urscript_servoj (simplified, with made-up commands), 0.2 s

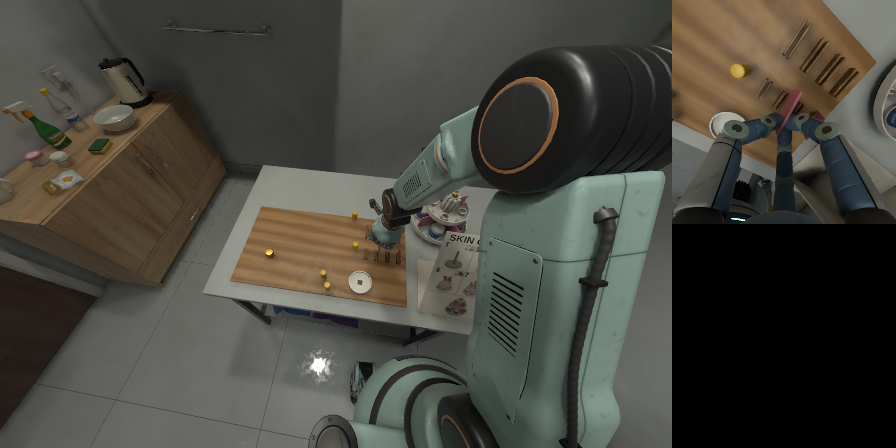R joints -16 30 122 -7 16 106, 426 121 904, 13 2 -99, 11 -99 -1, 1, tips 0 -10 147, 6 4 146, -6 4 146. Torso joints 319. Base. Camera 38 220 1559, 55 8 -83, 14 -99 0
servoj([-0.2789, 0.5311, 2.1284, -0.1230, 0.2788, 1.8560])
rq_move(254)
set_thumb([0.000, -0.010, 0.147])
set_index([0.006, 0.004, 0.146])
set_middle([-0.006, 0.004, 0.146])
set_torso([0.319])
set_base([0.000, 0.000, 0.0000])

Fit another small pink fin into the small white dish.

servoj([-0.1514, 0.4697, 2.0827, 0.0374, 0.3821, 1.4838])
rq_move(255)
set_thumb([0.000, -0.003, 0.143])
set_index([-0.001, -0.001, 0.141])
set_middle([0.002, -0.001, 0.141])
